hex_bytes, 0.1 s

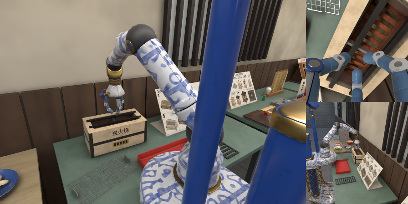R -174 415 849, 0 100 0, -50 0 87, 25, tips 0 -21 147, 18 10 146, -17 10 147. Base. Camera 625, 2 38 92, 100 -5 0

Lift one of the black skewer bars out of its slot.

7F37FC875800800800D33800800800800800800800800800800800800
